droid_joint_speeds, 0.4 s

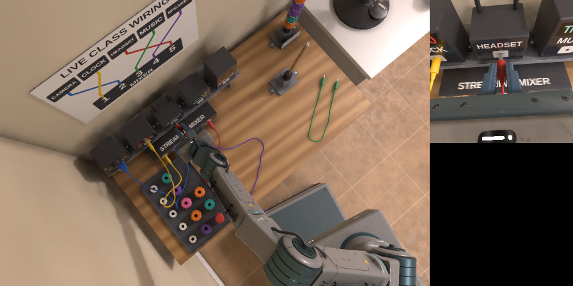R joints -56 52 -34 95 -2 -10 -145, 694 336 127, 78 17 -60, 22 -97 1, 14. Torso joints 485. Camera 456 333 1206, 13 -7 -99, -45 -89 0

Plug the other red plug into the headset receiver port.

[0.05, 0.02, 0.03, -0.08, -0.03, 0.03, 0.00, 1.00, 0.000]
